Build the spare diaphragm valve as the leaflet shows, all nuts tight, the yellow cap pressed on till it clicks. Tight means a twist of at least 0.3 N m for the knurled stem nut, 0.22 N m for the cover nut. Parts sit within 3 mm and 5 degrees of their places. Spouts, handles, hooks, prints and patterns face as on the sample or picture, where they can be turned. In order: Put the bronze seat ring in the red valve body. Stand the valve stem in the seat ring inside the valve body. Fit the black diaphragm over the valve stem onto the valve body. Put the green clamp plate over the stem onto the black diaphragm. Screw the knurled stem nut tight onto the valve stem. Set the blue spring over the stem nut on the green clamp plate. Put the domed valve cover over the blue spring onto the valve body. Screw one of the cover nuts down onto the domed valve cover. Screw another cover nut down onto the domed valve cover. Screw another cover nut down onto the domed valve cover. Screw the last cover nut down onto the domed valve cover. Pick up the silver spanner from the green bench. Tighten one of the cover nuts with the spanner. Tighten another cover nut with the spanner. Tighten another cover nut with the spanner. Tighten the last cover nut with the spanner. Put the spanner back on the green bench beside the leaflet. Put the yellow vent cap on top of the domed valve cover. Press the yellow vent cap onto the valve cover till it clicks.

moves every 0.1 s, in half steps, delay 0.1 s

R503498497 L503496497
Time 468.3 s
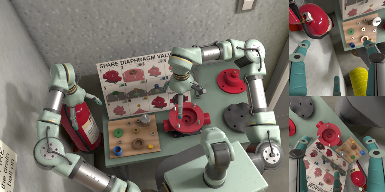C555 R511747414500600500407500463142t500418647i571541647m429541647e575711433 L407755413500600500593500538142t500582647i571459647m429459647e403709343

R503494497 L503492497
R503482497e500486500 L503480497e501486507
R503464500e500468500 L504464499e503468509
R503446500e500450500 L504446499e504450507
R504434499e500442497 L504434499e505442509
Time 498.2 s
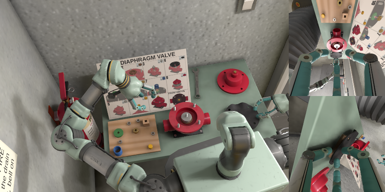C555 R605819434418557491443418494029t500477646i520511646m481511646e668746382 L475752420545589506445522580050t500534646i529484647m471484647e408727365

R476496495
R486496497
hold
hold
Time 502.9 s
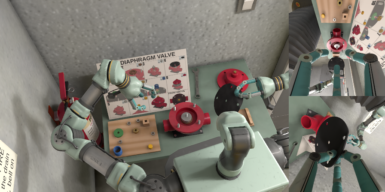C555 R570769430402519489482402495000t500492644i503504644m496504645e669740382 L475752420545589506445522580050t500534646i529484647m471484647e408727365

R390466486501500504500
R390470486501500504500
R390476486500500506500
R391482487
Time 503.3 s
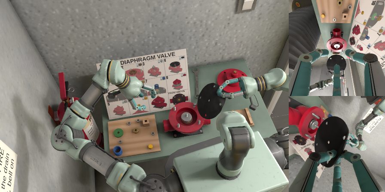C555 R551764429402516489485401495000t500492644i503504644m496504645e663748390 L475752420545589506445522580050t500534646i529484647m471484647e408727365

R394492488500500503500
R400498488501500501500
R406504488
R415508489503500500500
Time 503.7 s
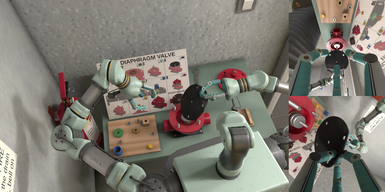C555 R532762427402514488487401495000t500492644i503504644m496504645e653755400 L474752420545589506445522580050t500534646i529484647m471484647e408727365

R431516491
R448528492
R472542494500500497500 L500498497
R490554496502500496500
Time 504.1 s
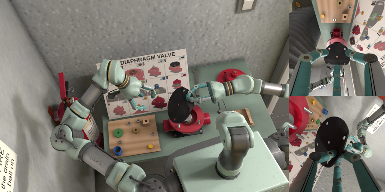C555 R519765425402514488487401494000t500492644i503504644m496504645e643758408 L474752420545589506445522580050t500534646i529484647m471484647e408727365

R509554497502500496500t500525482
R521552499500502494500
R532544502502502493500
R537540504502500490500
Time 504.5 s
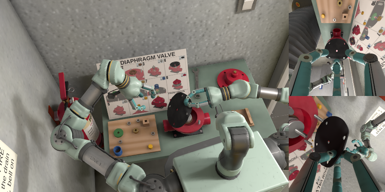C555 R519775425402516488485401493000t500492644i503504644m496504645e642762407 L474752420545589506445522580050t500534646i529484647m471484647e408727365

R535538502502500490500
R532538502500500492500
R528540501502500493500
R523538501502500493500
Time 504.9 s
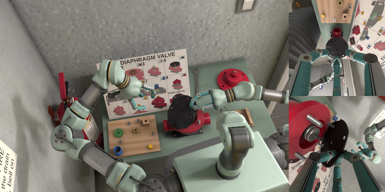C555 R525782426403522489479402493000t500492644i503504644m496504645e646762403 L474752420545589506445522580050t500534646i529484647m471484647e408727365

R517536500502500493500
R514532500502500493500
R510528499500500494500
R507524499
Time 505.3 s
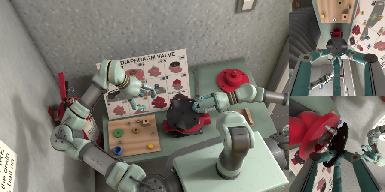C555 R529789427404525489475403492000t500492644i503504644m496504645e647763401 L474752420545589506445522580050t500534646i529484647m471484647e408727365

R504514499500500497500
R503506497
hold
hold
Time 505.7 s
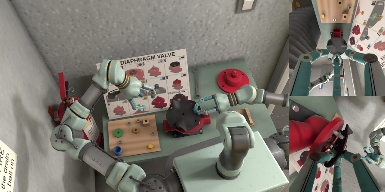C555 R530793427404527489474404492000t500492644i503504644m496504645e647764401 L474752420545589506445522580050t500534646i529484647m471484647e408727365

hold
hold
hold
R501498499
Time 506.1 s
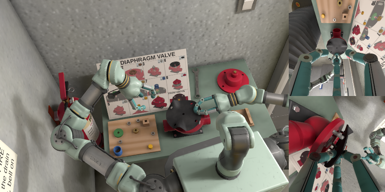C555 R530793427404527489473404492000t500492644i503504644m496504645e647763401 L474752420545589506445522580050t500534646i529484647m471484647e408727365

hold
hold
hold
R501496499
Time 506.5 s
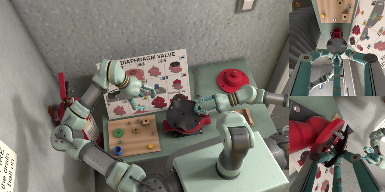C555 R530793427404527489473404492000t500492644i503504644m496504645e647763401 L474752420545589506445522580050t500534646i529484647m471484647e408727365

R504496499
R507496499500498500500
R508498500
R508498500
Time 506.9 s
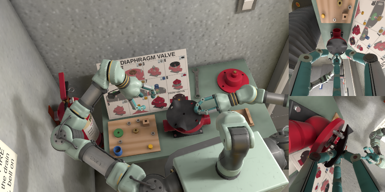C555 R530793427404527489473404492000t500492644i503504644m496504645e648763401 L474752420545589506445522580050t500534646i529484647m471484647e408727365

R507498499
R507498499
R507498499
R506498500
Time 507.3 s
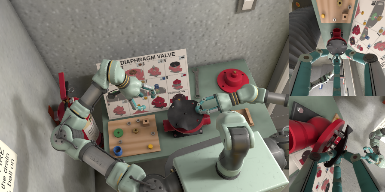C555 R532793427405527488473404492000t500492644i503504644m496504645e648763400 L474752420545589506445522580050t500534646i529484647m471484647e408727365

R507496499
R507496499
R507496499
R504498499
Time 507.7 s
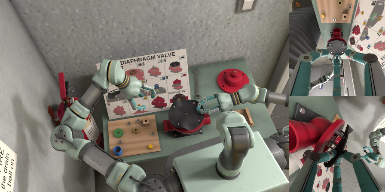C555 R533793428405527488473404492000t500492644i503504644m496504645e649763399 L474752420545589506445522580050t500534646i529484647m471484647e408727365

R504500499
R504502499
R504504499
R504506499
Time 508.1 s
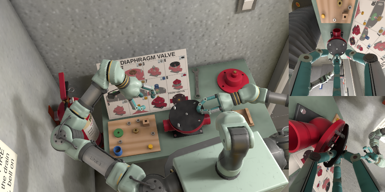C555 R533793428405527488473404492000t500492644i503504644m496504645e649763399 L474752420545589506445522580050t500534646i529484647m471484647e408727365

R504506499
R501504499
hold
R499500499
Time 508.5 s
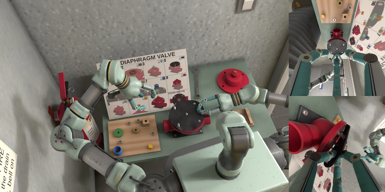C555 R534794428405527488473404492000t500492644i503504644m496504645e649764399 L474752420545589506445522580050t500534646i529484647m471484647e408727365

R497498497
R500498497
R503496497
R504496499
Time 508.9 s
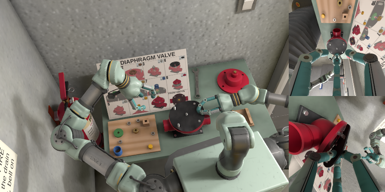C555 R533795428405527488473404492000t500492644i503504644m496504645e649764399 L474752420545589506445522580050t500534646i529484647m471484647e408727365

R504496499
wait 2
Rt500514492i482488486m519488486
Rt500499500i499500500m501500500
Rt500499500i501500500m499500500
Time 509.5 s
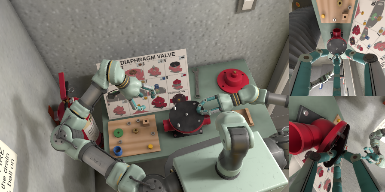C555 R533795428405527488473404492000t500492644i503504644m496504645e649764399 L474752420545589506445522580050t500534646i529484647m471484647e408727365

Rt500498499i502501499m498501499
Rt500498499i502501499m497501499
Rt500495500i507503500m493503500
Rt500493501i508503501m493503500
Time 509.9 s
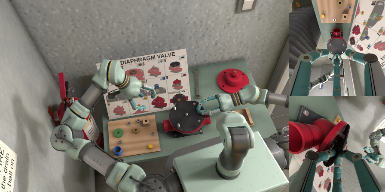C555 R534795428405527488473404492004t500488645i506506645m493506646e649764399 L474752420545589506445522580050t500534646i529484647m471484647e408727365

Rt500494502m494503501
Ri505501501
Rt500498501
Rt500498501
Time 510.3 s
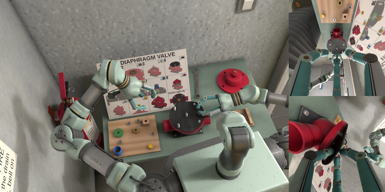C555 R534795428405527488473404492018t500481646i513509646m486509646e649764399 L474752420545589506445522580050t500534646i529484647m471484647e408727365

Rt500498501
Rm499500500
Rt500497500
R503498497
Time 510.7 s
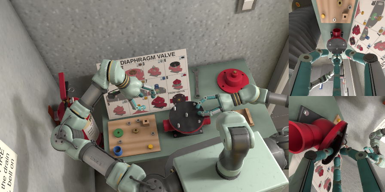C555 R534795428405527488473404492020t500480647i515509646m485509646e649764399 L474752420545589506445522580050t500534646i529484647m471484647e408727365

R510498499
R518498499t500497501
R524496502
R532494502
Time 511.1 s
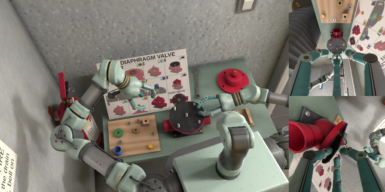C555 R535795428405528488473404492022t500478646i515509646m484509646e650763398 L474752420545589506445522580050t500534646i529484647m471484647e408727365

R542492504t500501500
R547494503t500502499
R545494504
R532496502500498500500t500503500
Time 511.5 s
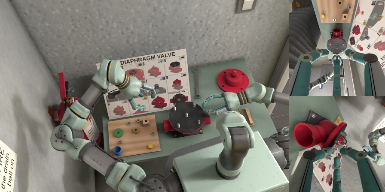C555 R542794429405527488473404492022t500478647i515509646m484509646e654761395 L474752420545589506445522580050t500534646i529484647m471484647e408727365

R518496502t500503500
R506496500
hold
hold
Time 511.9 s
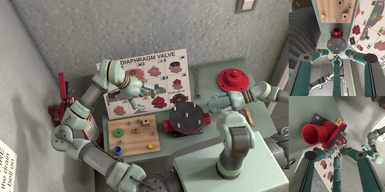C555 R546794429405527487473404492020t500481646i515509646m484509646e656760394 L474752420545589506445522580050t500534646i529484647m471484647e408727365

hold
R513492499505482485500 L480498497500500503500
R525488503509462466500 L455498496498500507500
R539482509515444449500 L415496498497500514500
R545482510521436441500 L388496499498500518500
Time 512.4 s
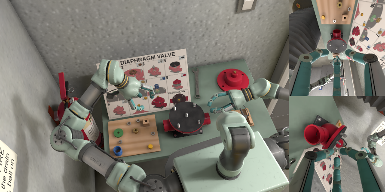C555 R548793429408534480468406487020t500482646i515509646m484509646e655756397 L472752419543590506444522580050t500534646i529484647m471484647e407727364

R546482508528432440500 L368498498497500523500
R548480507534430443500 L366502498498500524500
R547480503541430447500 L381528497497500525500
R547482503545430452500 L402560496497500525500
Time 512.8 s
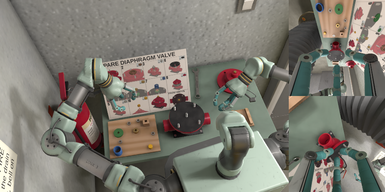C555 R557792431438566457449425457020t500482646i515509646m484509646e647746410 L451753420532595504442517580050t500534646i529484647m471484647e403720357

R548482501551430457500 L434598497497500525500
R548484501555430462500 L459618498498500524500
R550484500559430469500 L479632498498500524500
R551484498560430473500 L489634497498500524500
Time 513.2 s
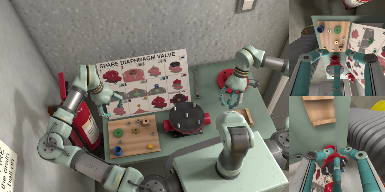C555 R567789432477590463459457420020t500482646i515509646m484509646e641734417 L436767420518598502440510580050t500534646i529484647m471484647e401722353

R548484498557434482500 L494634497497500525500
R542486498551442487500 L497634497498500524500
R528492498534462495500 L499634499500500517500
R514496498517482498500 L499630499
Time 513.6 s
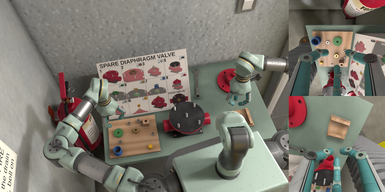C555 R575787433499600492492492401020t500482646i515509646m484509646e643726416 L434791419504600500439503579050t500534646i529484647m471484647e402732355

L499608499
L499580499
R499498499500500500500 L499544499
hold
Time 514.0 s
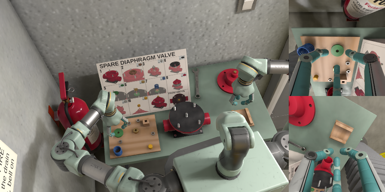C555 R577787433500600500500500400020t500482646i515509646m484509646e645725414 L433810419500600500439501580050t500534646i529484647m471484647e404743356

hold
hold
hold
hold
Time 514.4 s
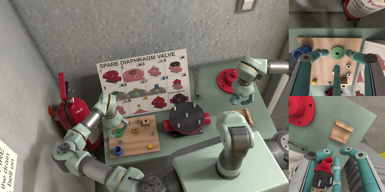C555 R577787433500600500500500400020t500482646i515509646m484509646e645725414 L433814419500600500439500579050t500534646i529484647m471484647e404744356

hold
L501498499
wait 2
R504498516500506500500t500491500i508505500m492504500 L504514499
R508498537500514500500t500486500i513508500m487507500 L507530499
R510498571500526500500 L507540499
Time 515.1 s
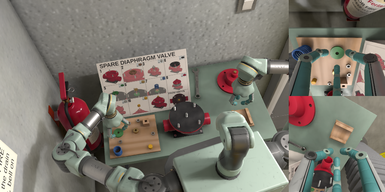C555 R577787433500600500500500400024t500480646i517510646m483510646e645725414 L433814420500600500439500579050t500534646i529484647m471484647e404744356

R513498595500536500500 L503534497
R516496615500544500500e468496525
R518496621500546500500e462496530 L500508497
R518496624503548500500e454496533
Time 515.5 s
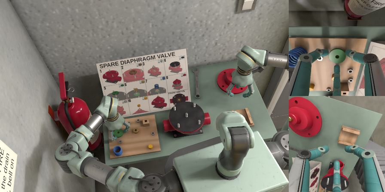C555 R579787449500600499481499402049t500468646i528516646m472516646e642725417 L434821419500600500439500579050t500534646i529484647m471484647e406748356

R518498624503546500500
R518498624503546500500
R518500621501546499500
R516522609501546499500
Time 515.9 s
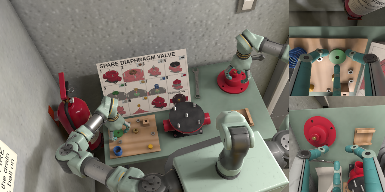C555 R582787471499600499454499411049t500468646i528517646m472516646e634725422 L434821420500600500439500580050t500534646i529484647m471484647e406748356

R513542592501544499500
R508556561501532499500
R505552531503520500500
R503534509
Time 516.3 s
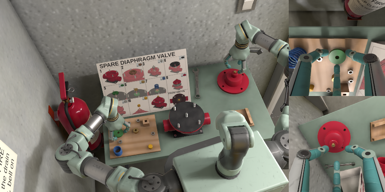C555 R585793488500600499433499426049t500468646i528517646m472516646e622728428 L434821420500600500439500579050t500534646i529484647m471484647e406748356

hold
hold
hold
hold
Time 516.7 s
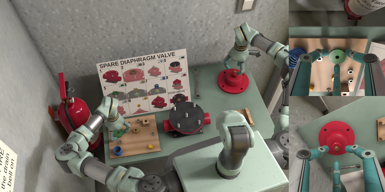C555 R585798490499600500430500428049t500468646i528517646m472516646e621731428 L434821420500600500439500579050t500534646i529484647m471484647e406748356

Lt500495500i495503500m505503500
hold
Lt500495500i495503500m505503500
Lt500501500i495503500m501500500
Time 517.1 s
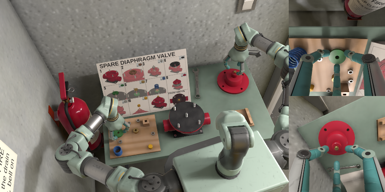C555 R585798490500600500430500428049t500468646i528517646m472516646e621731428 L434821420500600500439500579042t500530647i525486647m475486647e406748356

Lt500495498i492504497m507504497
Lt500489496i486508493m515508493
Lt500485494i483510491m518510491
Lt500490497i491506496m510506496
Lt500495499
